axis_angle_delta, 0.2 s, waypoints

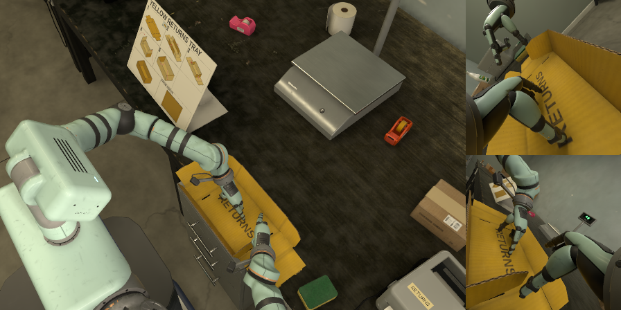R 445 -111 885, 25 37 -89, 67 60 44, 60, tips 13 -10 103, 13 89 104, 5 36 63. L 452 23 811, 1 0 -100, -13 99 0, 60, tips 12 11 102, 13 -88 104, 5 -37 63. Base. Camera 87 -472 2062, 32 44 -84, 81 -59 0

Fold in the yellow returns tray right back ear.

right position: 4.7 -1.3 0.7; rotation: -0.14 0.88 -0.46 0.1; gripper: 6.0; thumb: 0.0 0.0 0.0; index: 0.0 0.0 0.0; middle: 0.0 0.0 -0.1
left position: -0.2 0.3 -1.1; rotation: 0.14 0.96 -0.23 0.2; gripper: 4.6; thumb: -0.2 -0.6 0.1; index: 0.3 1.4 0.3; middle: 0.0 0.0 0.0
base: 0.0 -0.1 0.0
